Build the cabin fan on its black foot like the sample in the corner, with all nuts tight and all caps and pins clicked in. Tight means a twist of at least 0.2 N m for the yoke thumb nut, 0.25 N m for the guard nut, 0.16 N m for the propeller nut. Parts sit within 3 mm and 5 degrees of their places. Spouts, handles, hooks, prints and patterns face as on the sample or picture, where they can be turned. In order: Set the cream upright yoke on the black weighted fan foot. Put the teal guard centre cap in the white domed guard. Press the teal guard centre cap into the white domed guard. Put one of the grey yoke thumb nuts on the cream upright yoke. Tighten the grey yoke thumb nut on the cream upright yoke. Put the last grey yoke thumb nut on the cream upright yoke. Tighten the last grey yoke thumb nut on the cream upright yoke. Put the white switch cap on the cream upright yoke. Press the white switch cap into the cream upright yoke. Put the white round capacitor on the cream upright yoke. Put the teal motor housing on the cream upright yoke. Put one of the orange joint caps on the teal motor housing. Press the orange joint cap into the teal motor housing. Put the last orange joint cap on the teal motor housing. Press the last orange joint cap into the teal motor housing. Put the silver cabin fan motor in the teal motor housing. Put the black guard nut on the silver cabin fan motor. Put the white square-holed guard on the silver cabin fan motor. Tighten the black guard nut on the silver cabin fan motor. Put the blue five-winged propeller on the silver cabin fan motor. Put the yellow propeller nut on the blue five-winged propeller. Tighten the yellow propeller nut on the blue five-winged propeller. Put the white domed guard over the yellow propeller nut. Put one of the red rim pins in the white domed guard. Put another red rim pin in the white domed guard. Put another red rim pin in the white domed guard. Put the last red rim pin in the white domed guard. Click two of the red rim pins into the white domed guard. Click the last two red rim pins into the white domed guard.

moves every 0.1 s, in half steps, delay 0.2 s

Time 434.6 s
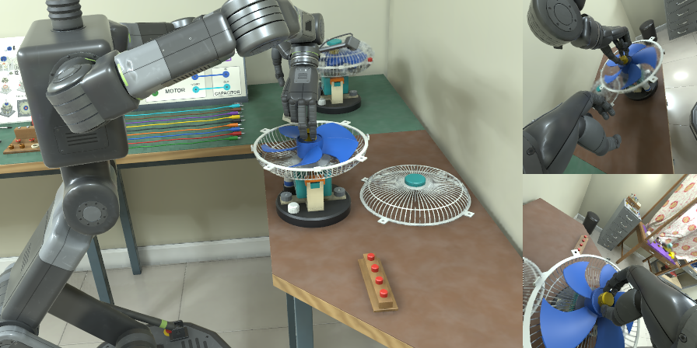C528 R519622527500600499480499402021t513529624i524564625m506565625r490543556l478541551e494552485 L511615585500600500441500580037t515479624i524428625m506427625r490460566l479461560e440595648

R497498496
Ri497486495
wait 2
R496498498500504500500
R496498498500510500500
R496498498500512500500
R496498498500514500500t507528489
R496498498500516500500
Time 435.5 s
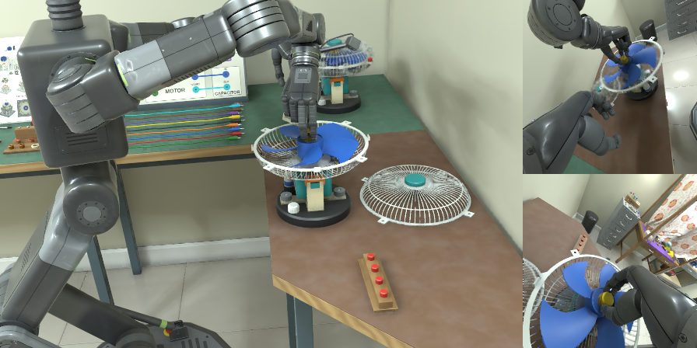C528 R519622527500600500476499403020t513529624i524563625m506565625r490543556l478542551e494553485 L511615585500600500441500580037t515479624i524428625m506427625r490460566l479461560e440595648

R496498498500516500500
R496498498500514500500
R496498498500514500500
R496498498500514500500
R496498498501510498500
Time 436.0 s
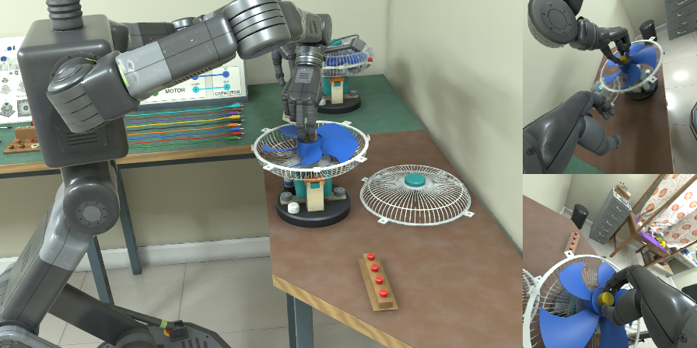C528 R519622527500600499464499407020t512529624i525563625m506565625r490543556l478541551e494554485 L511615585500600500441500580037t515479624i524428625m506427625r490460566l479461560e440595648

R496498498501508498500t510528490i497486495m499486494
R496498498500506500500
R496498498500506500500
R496498498500506500500
R496498498500506500500
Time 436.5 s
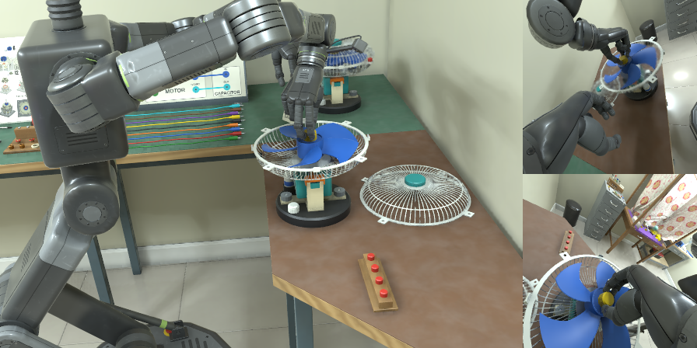C528 R519622527500600499458499409020t512529624i525563625m506565625r490543556l478541551e495554486 L511615585500600500441500580037t515479624i524428625m506427625r490460566l479461560e440595648

R496498498500506500500t512528490
R496498498500506500500
R496498498500506500500
R497498496500506500500
R498498499500498500500
